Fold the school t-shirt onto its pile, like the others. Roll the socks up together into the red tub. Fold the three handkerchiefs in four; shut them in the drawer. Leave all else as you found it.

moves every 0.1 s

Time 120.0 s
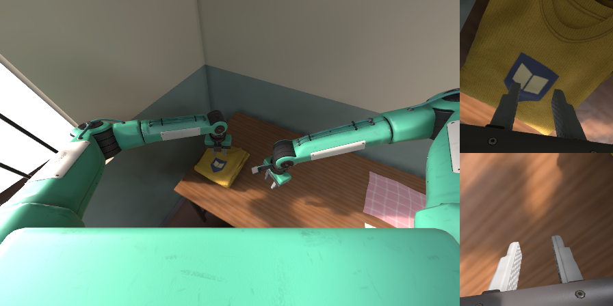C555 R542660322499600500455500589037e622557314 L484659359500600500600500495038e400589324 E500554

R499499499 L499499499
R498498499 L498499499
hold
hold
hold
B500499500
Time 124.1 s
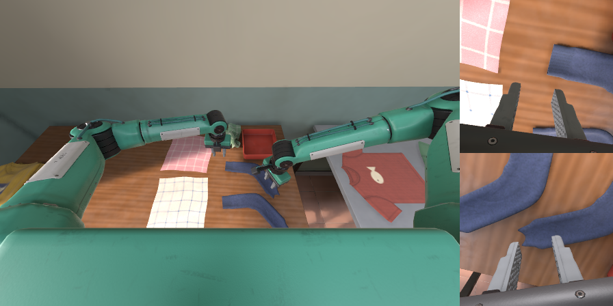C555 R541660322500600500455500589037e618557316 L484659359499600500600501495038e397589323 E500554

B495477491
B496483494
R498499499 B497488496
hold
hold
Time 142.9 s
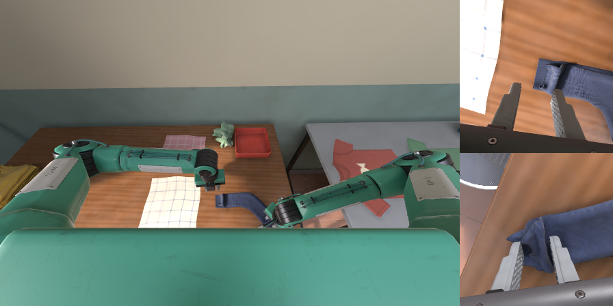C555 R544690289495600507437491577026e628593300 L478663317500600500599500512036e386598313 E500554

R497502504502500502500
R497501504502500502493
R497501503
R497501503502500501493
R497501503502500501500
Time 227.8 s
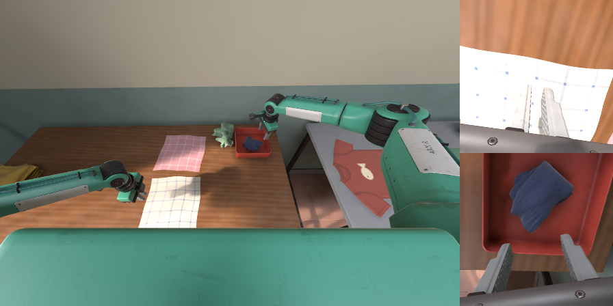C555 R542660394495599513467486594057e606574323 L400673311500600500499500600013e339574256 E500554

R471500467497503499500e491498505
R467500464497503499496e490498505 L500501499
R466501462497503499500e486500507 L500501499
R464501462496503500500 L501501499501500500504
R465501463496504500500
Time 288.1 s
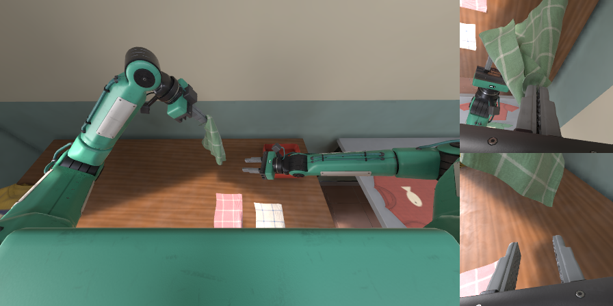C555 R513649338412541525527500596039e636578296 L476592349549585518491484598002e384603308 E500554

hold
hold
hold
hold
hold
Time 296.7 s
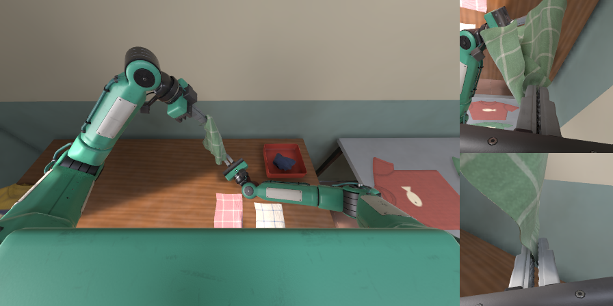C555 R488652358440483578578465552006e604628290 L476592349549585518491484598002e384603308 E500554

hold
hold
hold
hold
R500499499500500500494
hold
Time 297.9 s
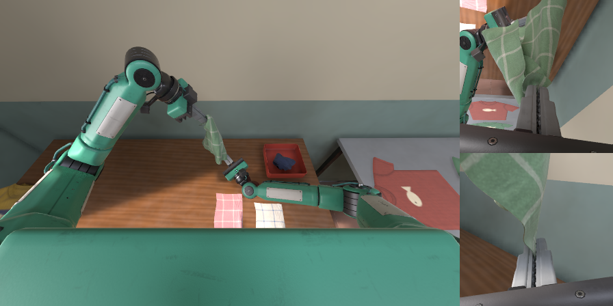C555 R488652358440483578578465552002e604628290 L476592349549585518491484598002e384603308 E500554

Re497517478
Re495525467
Re492526464
Re489525464
R501499499e487523464
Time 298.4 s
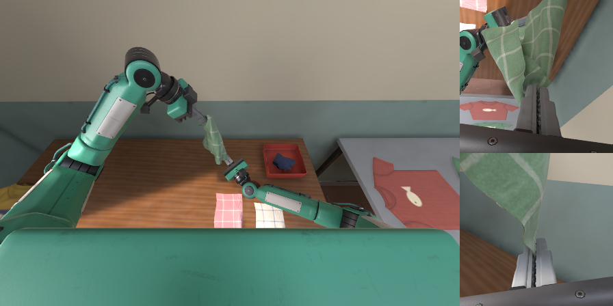C555 R488652358440484578577465552002e602639275 L476592349549585518491484598002e384603309 E500554

Re484522465
Re482520467
Re481518469
R501499499e480515471
Re480512475
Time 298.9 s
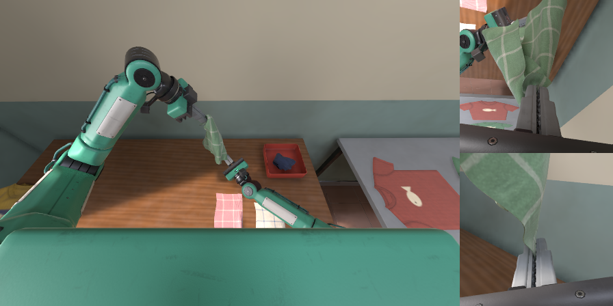C555 R488652358440484578577465552002e593649257 L476592349549585518491484598002e384603309 E500554

Re481510479
R501500499e482509482
Re483507484
Re485506487
Re486505489
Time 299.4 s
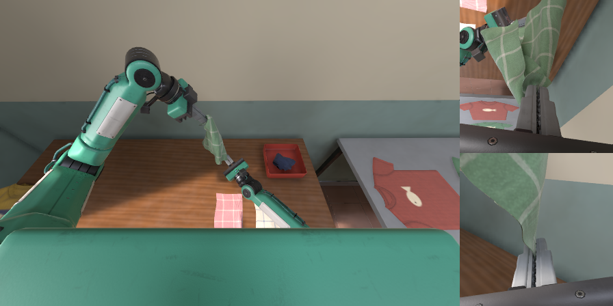C555 R488653358440484578577465552002e584653247 L476592349549585518491484598002e384603309 E500554

Re487504490
R501499499501501500500
Re489503492
Re488503492
Re488503492
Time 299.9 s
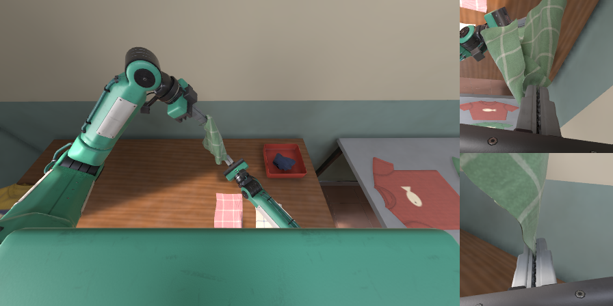C555 R488653358440483578578464552002e578655242 L476592349549585518491484598002e384603309 E500554

Re490502494
Re490502494
Re490502494
R501499499
R503498499499500499500 L500500499
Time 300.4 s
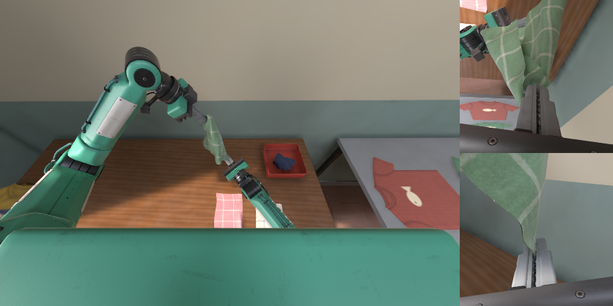C555 R488652358440483578578464552002e574656239 L476592349549585518491484598002e384603309 E500554

R505498498497500496500 L499500499500500499500
R508497497496500493500 L498501499500499499500
R510495496495500491500 L496501498
R512493496493500489500 L495502498501500499500
R513492495492499487500e534490516 L494503499
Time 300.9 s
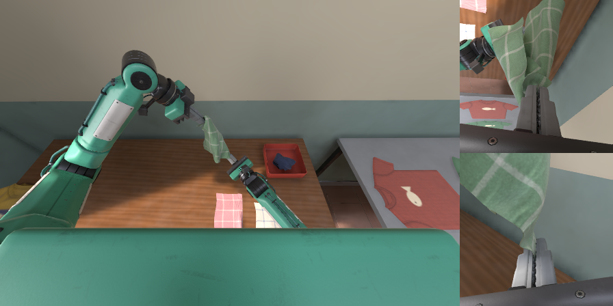C555 R493650357439500579572458555002e582654240 L474593349550584519491484598002e382604307 E500554

R512491494493499486500e537488521 L494505499500499499500
R512490495493500486500e534487523 L494506498500499499500
R512489494492500487500 L493506497
R511488493492500487500 L492506497500500499500
R509488493492499487500 L493507497500500498500
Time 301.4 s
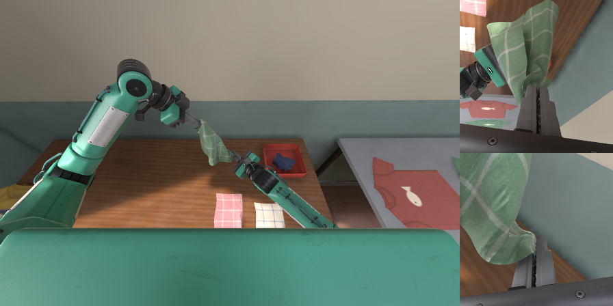C555 R499645354442526577561450562002e599647250 L470597349552583519490484598002e378606302 E500554

R508487493493499487500 L493507498
R508485493493500487500 L492507498501499499500
R507484492492500487500 L491508497501499498500
R507482492492500486500 L490509496500499497500
R506481492492499486500 L489510497500499497500
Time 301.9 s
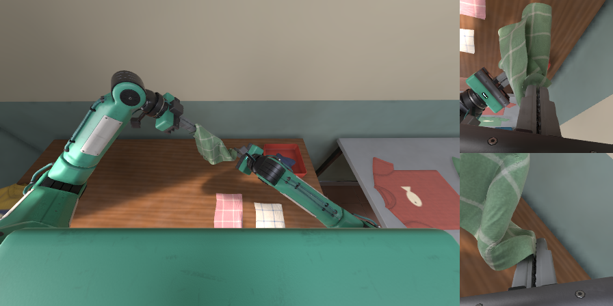C555 R503637351451549572548446569002e605641264 L465602348555581520488484598002e373609294 E500554

R506479491492499487500 L489512497500499497500
R506477491492500487500 L489513496500499497500
R506475490492500486500 L489513495500499498500
R506473490492500486500 L489514495501499498500
R506473490492500487500e489479544 L490514495501499497500
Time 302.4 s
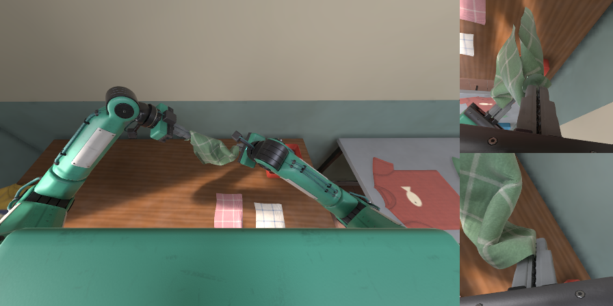C555 R506625346465569563535447577002e602635282 L459609346558578521485484598002e367612284 E500554

R505473490492500487500e487477544 L491515495500498497500
R504473490493500487500 L493515495500499497500
R502473490493500488500e479479538 L495515495499499497500
R500473490494500490500e482473538 L496515494498499496500
R497472491495500492500e486466539 L497515493498499495500
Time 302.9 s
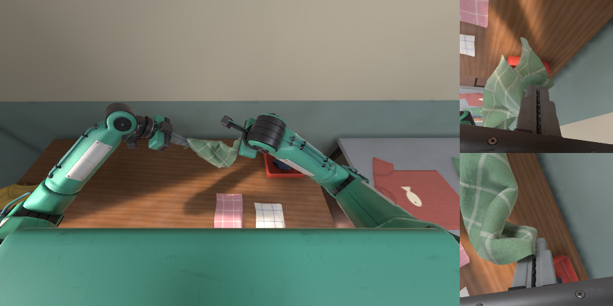C555 R507611342480581555524450583002e593623303 L456617344563575521482488598002e363615273 E500554

R494471491495499493500e487459540 L497516493498499495500
R492472491495499493500e490450541 L498516493498499495500
R491474492496500493500e495443538 L499515493498500495500
R493478493497500494500e497447530 L500512494498500496500
R496485494498500497500e498463518 L500508496
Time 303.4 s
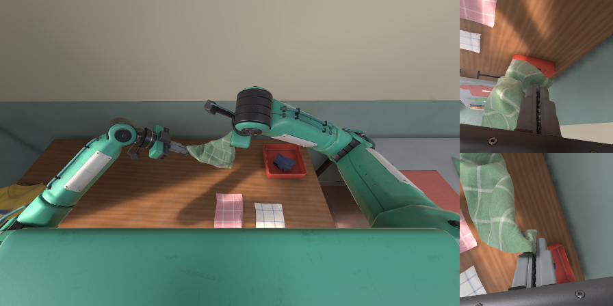C555 R503599338490587549518453586002e589597323 L455625341569570519481493598002e361617264 E500554

R499492496498500498500e500480509 L501505497
R500496498e500490504 L502501498500500500500
Re501497501
hold
R501499499 L500499499
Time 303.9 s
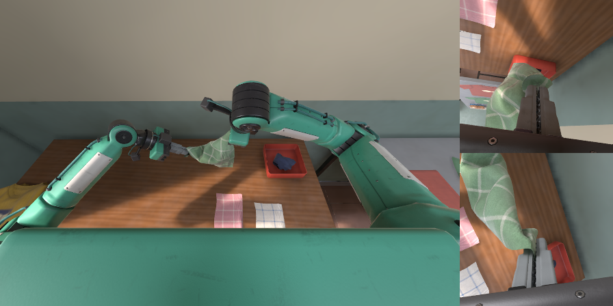C555 R502597338491587548517454587002e588591325 L455626341569570519481493598002e361618263 E500554

hold
hold
hold
hold
hold
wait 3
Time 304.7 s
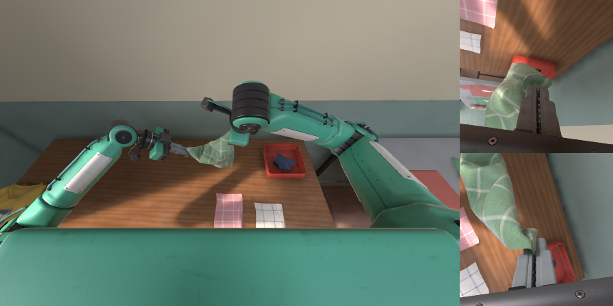C555 R502597338491587548517454587002e588591325 L455626341569570519481493598002e361618263 E500554

R500496498e501495502 L501501499500499499510
R499493497e501488504 L502503498500499497525
R496488496e501479508 L502507496500499495500
R495485496e499474509 L502511494500498494514
R495485496e499476508 L501515491499498492500
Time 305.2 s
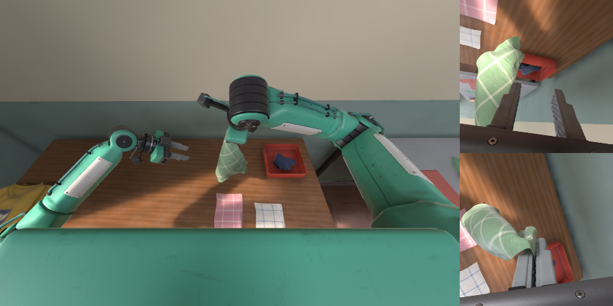C555 R501593337491587548517454587002e588583328 L455629340573565520478494597041e361620258 E500554

R496490497e499482505 L501517489500498491503
R497494498e502485504 L500519488501498490500
R498496498e504487503 L499519487501498490503
R499497499e503488502 L497520486501499490500
R500497499e503489501 L495521484501499491500
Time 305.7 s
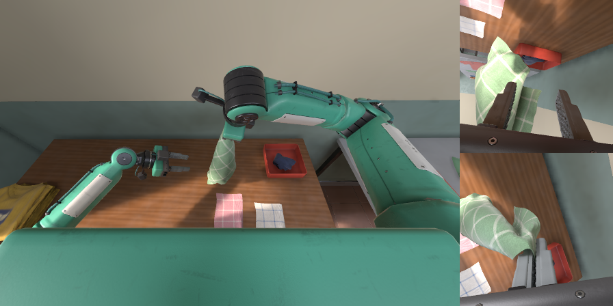C555 R499590337491587548517454587002e588575330 L454639334583552523475498597047e361623243 E500554

R500498499e505489501 L494520484501499491500
Re505488501 L494516485501499492503
Re506488501 L496512489500500495500
L498507492500500497500
Re504493500 L499503496
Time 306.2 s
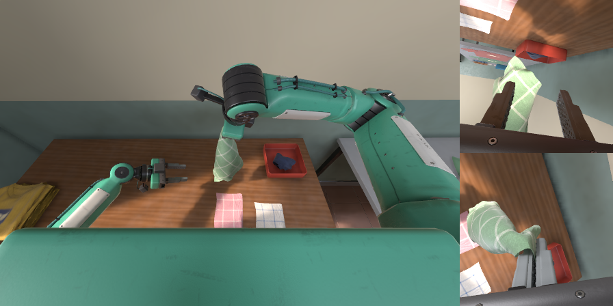C555 R499589337491587548518454587002e589569331 L452647328588541524474500596050e363625231 E500554

L500501498
hold
R501499498
hold
hold
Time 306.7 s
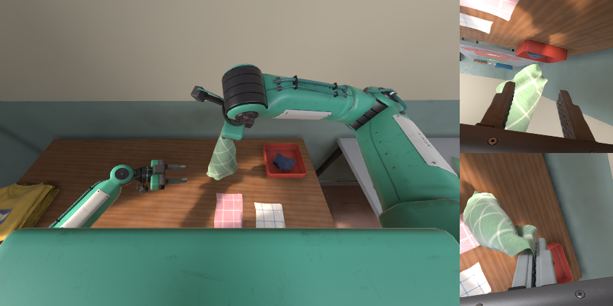C555 R498590337491587548517454587002e590568331 L451648327588541524473500596050e363626230 E500554

L502499499
L503499499
hold
hold
hold
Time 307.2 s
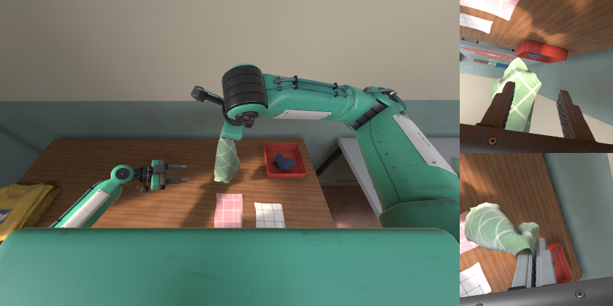C555 R498590337491587548517454587002e590568331 L452648327588541524474500596050e363626230 E500554

hold
hold
hold
hold
hold
